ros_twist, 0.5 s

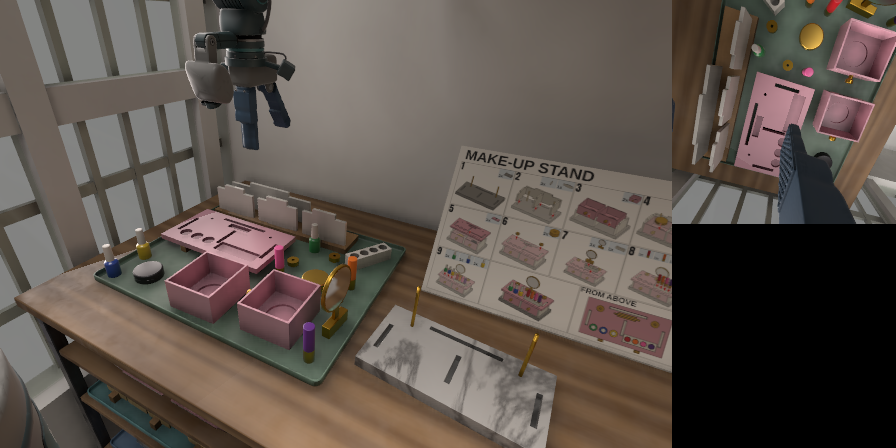R 626 88 270, 0 0 -100, -100 -8 0, 90. Base. Camera 120 -395 483, 75 44 -49, 52 -85 4

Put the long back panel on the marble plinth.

twist: {linear: {x: 0.185, y: 0.114, z: -0.071}, angular: {x: 0.00, y: -0.02, z: 0.00}}
gripper: {position: 0.050}
cmd_vel: {linear: {x: 0.000, y: 0.000}, angular: {z: 0.000}}
